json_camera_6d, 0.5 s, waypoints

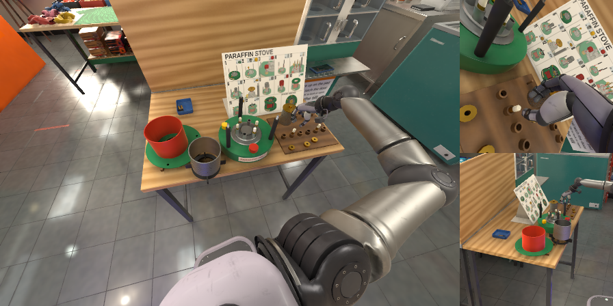R 295 -133 665, 0 57 82, -57 -67 47, 22, tips 13 22 104, 19 56 105, 5 57 105, -8 34 55. Base. Head -22 55. Camera 561, 0 -57 -82
{"arm": {"position": [0.295, -0.133, 0.665], "rotation": [-0.822, 0.467, -0.325, -0.569, -0.673, 0.472], "gripper": 0.022, "thumb": [0.013, 0.022, 0.104], "index": [0.019, 0.056, 0.105], "middle": [0.005, 0.057, 0.105], "ring": [-0.008, 0.034, 0.055]}, "base": [0.000, 0.000, 0.000], "head": [-0.386, 0.961]}

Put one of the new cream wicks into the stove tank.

{"arm": {"position": [0.296, -0.115, 0.690], "rotation": [-0.822, 0.468, -0.324, -0.569, -0.674, 0.472], "gripper": 0.020, "thumb": [0.013, 0.024, 0.104], "index": [0.019, 0.055, 0.105], "middle": [0.005, 0.055, 0.105], "ring": [-0.008, 0.034, 0.055]}, "base": [0.000, 0.000, 0.000], "head": [-0.384, 0.961]}
